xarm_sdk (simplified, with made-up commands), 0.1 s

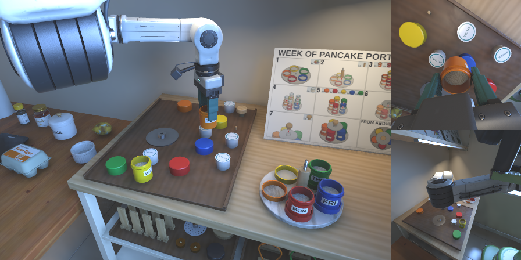R 747 -62 132, 0 0 -100, -77 -64 0, 56. Base. Camera 51 -287 531, 79 31 -54, 33 -94 -5
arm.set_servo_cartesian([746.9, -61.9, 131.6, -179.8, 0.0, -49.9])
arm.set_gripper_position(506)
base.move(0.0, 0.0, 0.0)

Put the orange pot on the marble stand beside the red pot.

arm.set_servo_cartesian([714.9, -105.3, 131.2, -179.8, 0.0, -57.4])
arm.set_gripper_position(448)
base.move(0.2, 0.0, 0.0)
